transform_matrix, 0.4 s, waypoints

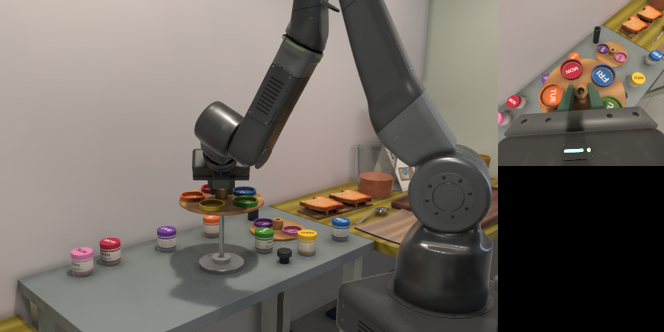R 495 201 970, 65 -28 -71, -40 -92 0, 26. Camera -567 652 1309, 87 -42 -24, -43 -90 1
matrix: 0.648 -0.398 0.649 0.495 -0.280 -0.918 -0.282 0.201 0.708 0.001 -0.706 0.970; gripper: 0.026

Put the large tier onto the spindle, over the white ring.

matrix: 0.649 -0.398 0.649 0.495 -0.280 -0.918 -0.283 0.202 0.708 0.002 -0.706 0.902; gripper: 0.018
